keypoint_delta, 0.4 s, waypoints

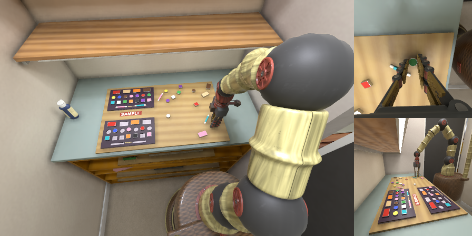R 206 741 454, 0 100 1, 11 1 -99, 23. Camera 780, 0 84 55, 100 0 0

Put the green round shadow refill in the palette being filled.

R479472498501499494500499506
